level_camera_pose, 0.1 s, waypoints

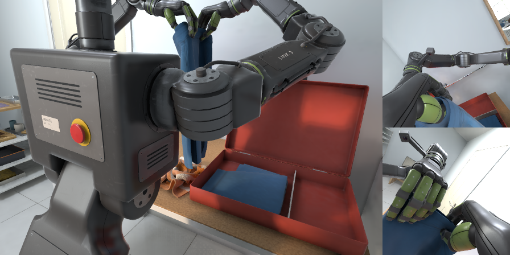R 36 -44 844, -37 91 19, -71 -41 58, 0, tips 17 46 121, 22 62 126, 4 58 125, -12 54 122, -28 56 109. L -14 -47 752, 44 86 -24, -82 50 29, 0, tips 14 -47 121, 21 -59 126, 4 -57 125, -13 -52 122, -27 -54 109. Base. Camera 501, 1 33 95, 100 -4 0
R509489461463591519429459558000t500500500i500500500m500500500r500500500l500500500 L497488438544586476418550529000t500500500i500500500m500500500r500500500l500500500 B500500500

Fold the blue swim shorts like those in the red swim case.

R509489461464591519429459558000t501518491i498482493m501493497 Lt504480490i499518493m501508497l499500500
